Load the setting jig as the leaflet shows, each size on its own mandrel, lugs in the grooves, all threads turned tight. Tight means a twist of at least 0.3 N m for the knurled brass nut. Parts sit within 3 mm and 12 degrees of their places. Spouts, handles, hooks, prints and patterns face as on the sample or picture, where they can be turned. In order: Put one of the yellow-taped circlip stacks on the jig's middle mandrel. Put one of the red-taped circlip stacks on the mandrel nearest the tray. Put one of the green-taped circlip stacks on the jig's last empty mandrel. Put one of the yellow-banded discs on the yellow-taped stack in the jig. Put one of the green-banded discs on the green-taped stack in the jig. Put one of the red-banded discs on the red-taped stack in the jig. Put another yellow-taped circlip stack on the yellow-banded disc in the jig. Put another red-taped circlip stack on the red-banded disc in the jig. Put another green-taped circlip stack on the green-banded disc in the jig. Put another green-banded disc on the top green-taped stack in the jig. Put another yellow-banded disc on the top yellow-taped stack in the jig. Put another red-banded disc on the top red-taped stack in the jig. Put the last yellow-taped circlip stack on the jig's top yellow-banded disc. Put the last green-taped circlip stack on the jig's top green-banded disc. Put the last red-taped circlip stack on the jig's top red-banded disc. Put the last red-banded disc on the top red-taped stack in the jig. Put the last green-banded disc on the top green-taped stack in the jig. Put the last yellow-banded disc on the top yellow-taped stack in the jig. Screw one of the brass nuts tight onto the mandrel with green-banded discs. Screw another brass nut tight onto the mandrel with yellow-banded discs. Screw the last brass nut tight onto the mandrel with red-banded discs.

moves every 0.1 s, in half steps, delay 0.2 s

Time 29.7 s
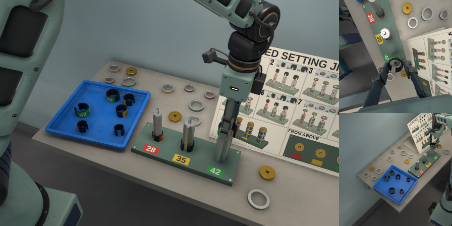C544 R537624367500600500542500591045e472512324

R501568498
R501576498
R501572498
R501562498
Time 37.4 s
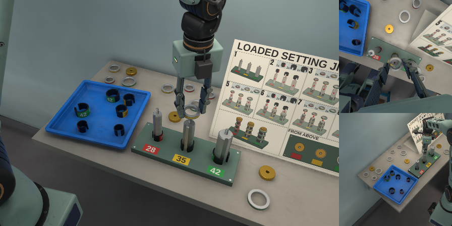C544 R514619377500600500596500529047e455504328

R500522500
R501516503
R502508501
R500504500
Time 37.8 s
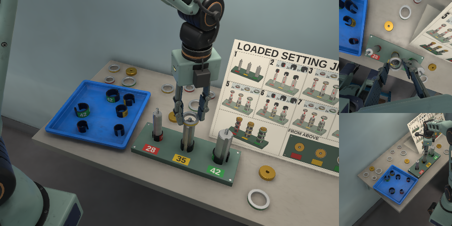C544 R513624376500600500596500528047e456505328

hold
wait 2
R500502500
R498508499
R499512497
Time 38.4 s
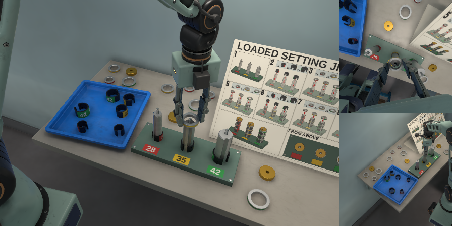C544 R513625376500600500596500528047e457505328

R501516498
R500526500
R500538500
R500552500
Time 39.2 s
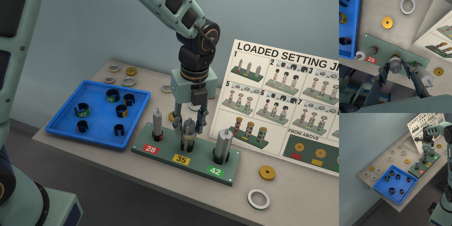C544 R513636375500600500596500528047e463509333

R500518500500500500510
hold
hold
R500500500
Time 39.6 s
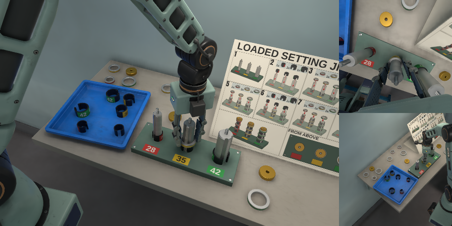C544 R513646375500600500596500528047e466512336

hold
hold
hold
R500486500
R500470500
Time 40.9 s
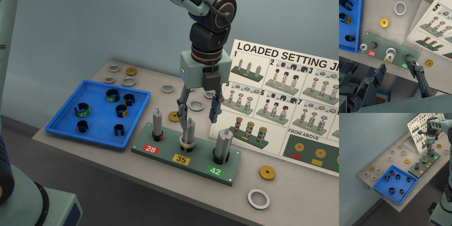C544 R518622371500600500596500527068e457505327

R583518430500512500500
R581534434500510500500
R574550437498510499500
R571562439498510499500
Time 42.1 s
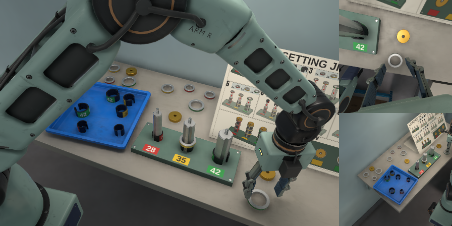C544 R558649337499600500600501508068e489525322

hold
R500500500
hold
hold
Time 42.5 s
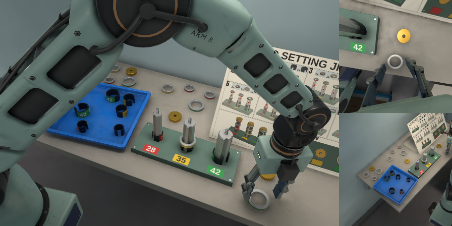C544 R558652337500600500600500508068e490526323

R501510503
R501518503
R500524500
R500524500
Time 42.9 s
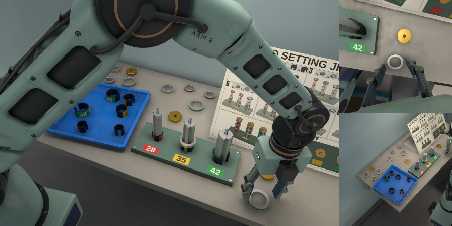C544 R558653337500600500600500508068e491527323

R500520500
R500512500
hold
hold
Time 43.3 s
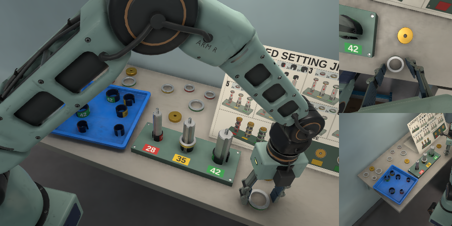C544 R558657337500600500600500508068e493529323

R500500500500500500460
R500500500500500500460
R500500500500500500460
R500500500500500500460
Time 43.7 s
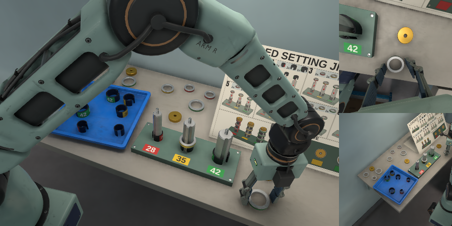C544 R558658337500600500600500508061e493529323

R500500500500500500490
R500500500500500500490
R500500500500500500490
hold
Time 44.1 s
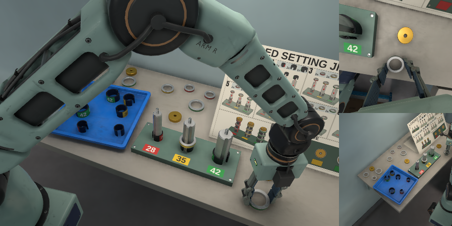C544 R558658337500600500600500508054e493529323

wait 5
R500488500
R500472500
R500444500
R498422503
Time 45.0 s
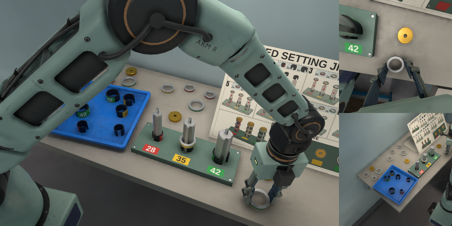C544 R558657337500600500600500508053e493529323

R489406514
R479402527
R467408543
R458418556
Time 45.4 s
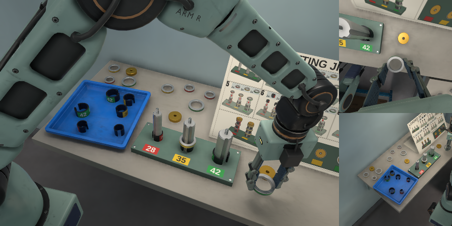C544 R557641339500600500600500508053e486521322

R449434567
R444448576
R444470579
R448486572
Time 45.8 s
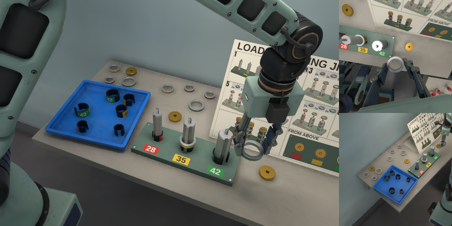C544 R547622352501600500600499508053e474513324

R463500550
R478508529
R489520514
R497524505
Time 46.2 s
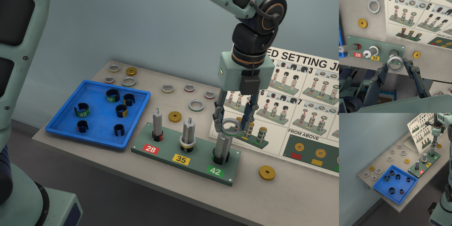C544 R538619365501600499600500508053e467510328

R500522500
R503514499
R500508500
R500504500
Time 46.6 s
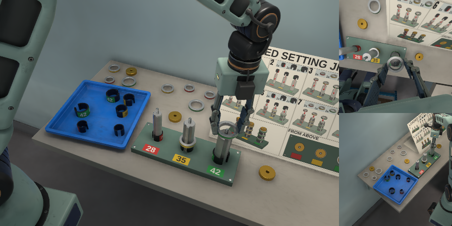C544 R537624367500600500600500508053e468511330

hold
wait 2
R500502500
R499506502
R497512501
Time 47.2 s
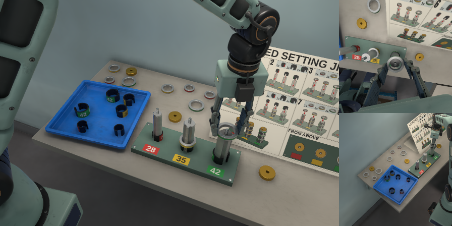C544 R537625367500600500600500508053e469511330

R498516499
R500526500
R500538500
R500550500
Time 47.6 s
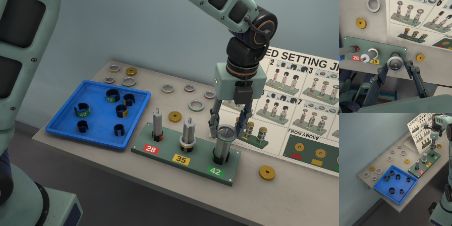C544 R536627367500600500600500508053e469512330

R500560500
R500556500
R500546500
R498530499
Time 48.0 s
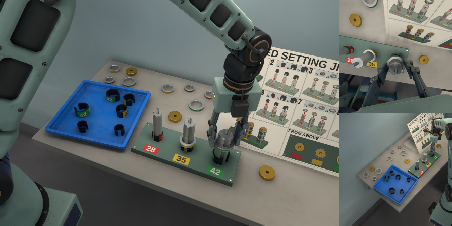C544 R536638367500600500600500508053e474515333

R500518500500500500512
hold
hold
R500500500
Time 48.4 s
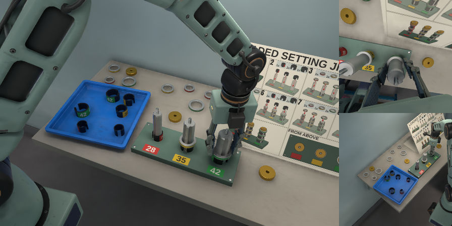C544 R536646367500600500600500508054e477518335

hold
hold
hold
R500486500
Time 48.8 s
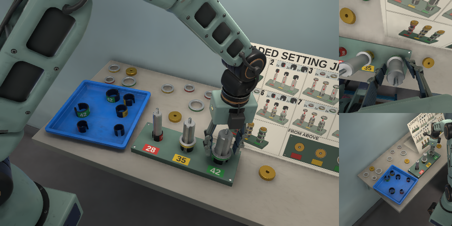C544 R536646367500600500600500508065e477519335

R500470500
R499444502
R498424508500502500487
R494410526502504501500
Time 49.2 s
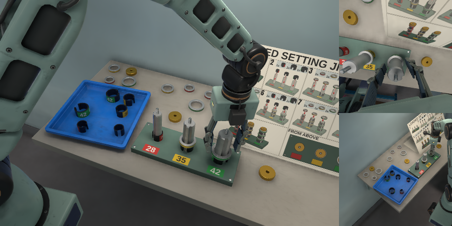C544 R536642367500600500600500508066e476517334

R489406547502506501500
R485410565502508501500
R482420578503510499500
R481434587502510501500
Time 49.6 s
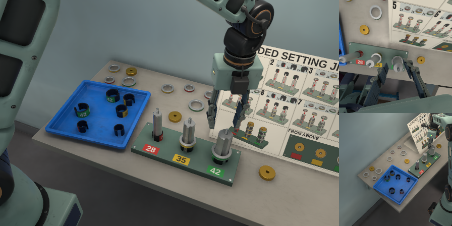C544 R535622374500600501600500505052e468512332

R479448594502512501500
R479470602503514499500
R478486608504514500500
R477498610504512500500
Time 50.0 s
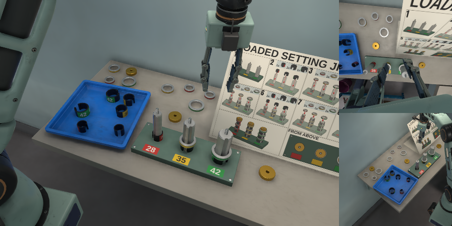C544 R530608393500600502600500496053e465512337

R476506607504512500500
R477520605504514500500
R478538603505514499500
R480556597504512498500
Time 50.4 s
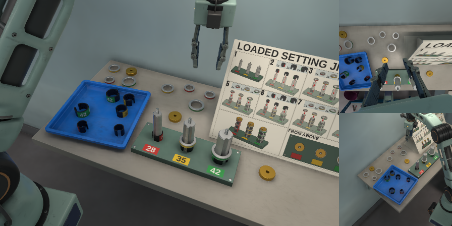C544 R526608414500600504599500487053e466518349

R480564588503510499500
R483574583504510500500
R486580575505510499500
R489586558504506498500
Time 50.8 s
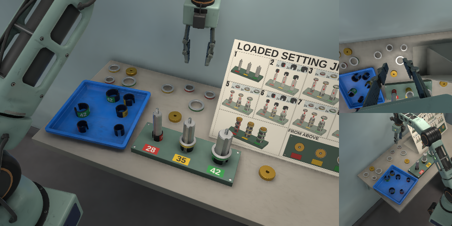C544 R521619435501600505597500478053e468531363

R494588538503504499500
R498586520
R501576505
R500556500
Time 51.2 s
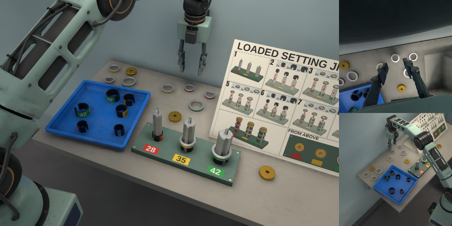C544 R518638448502600506596500472053e469545373

R501534498
R501518498
R500512500
hold
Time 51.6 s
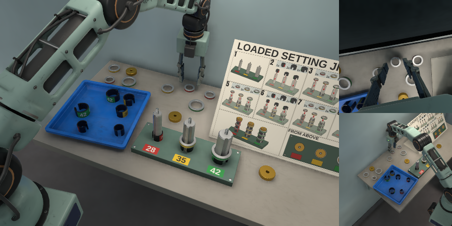C544 R518650449502600507596500472053e471550375

R500500500
hold
hold
R500510500
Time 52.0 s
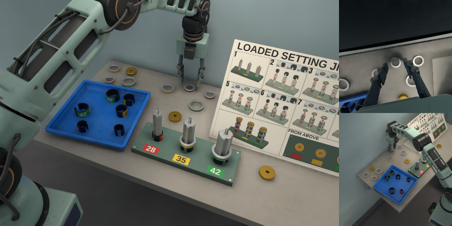C544 R518652449502600507596500472053e471550375

R500518500
R500524500
R500522500
R500518500
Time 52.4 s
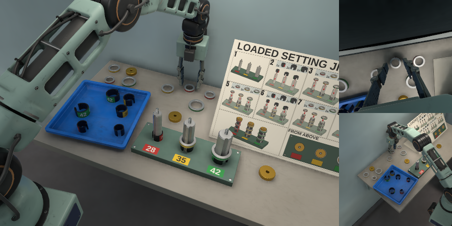C544 R518654449502600507596500472053e471551375

R500512500
hold
hold
R500500500500500500460
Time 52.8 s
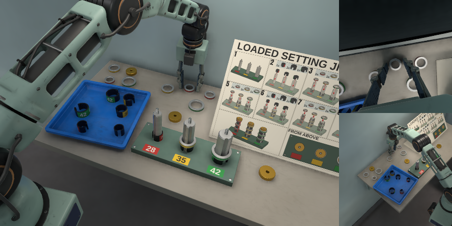C544 R518658449502600507596500472053e472553376

R500500500500500500460
R500500500500500500460
R500500500500500500460
R502500501500500500490
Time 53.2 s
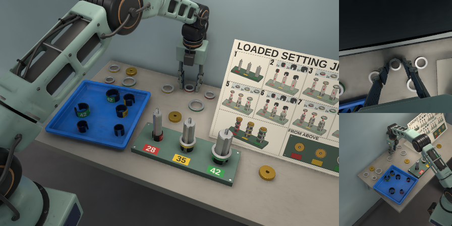C544 R518658449502600507596500472041e472553376

R500500500500500500490
R500500500500500500490
hold
hold
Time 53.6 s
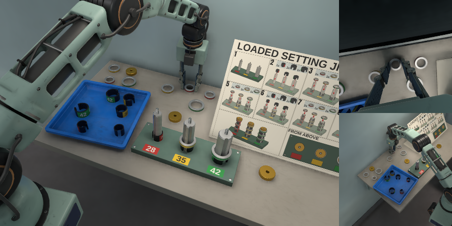C544 R518658449502600507596500472038e472553376

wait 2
R498486499
R497472494
R490446478
R483428458
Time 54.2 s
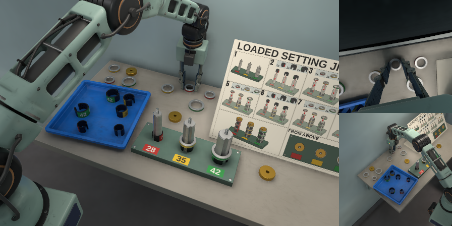C544 R518657449502600507596500472038e471553376

R476416442
R472420433
R468422428
R467422422
